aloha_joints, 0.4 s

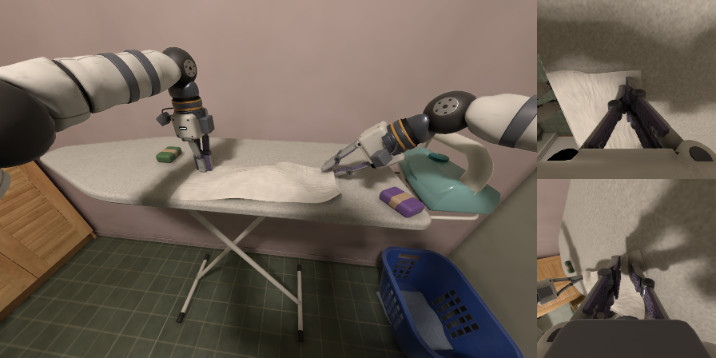R joints 135 46 68 84 -48 -48 51, 563 -134 905, 32 63 -71, -33 -63 -70, 19. L joints 134 21 69 46 -67 -95 -71, 565 216 898, 0 -1 -100, 100 -8 0, 0. Torso joints 377. Camera 153 6 1153, 82 6 -57, 7 -100 0
[2.330, 0.362, 1.210, 0.809, -1.161, -1.650, -1.246, 0.00, 2.358, 0.794, 1.180, 1.469, -0.831, -0.833, 0.895, 0.16, 0.377]

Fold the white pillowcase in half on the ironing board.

[2.319, 0.351, 1.204, 0.764, -1.166, -1.653, -1.277, 0.00, 2.357, 0.800, 1.180, 1.459, -0.827, -0.844, 0.881, 0.16, 0.377]
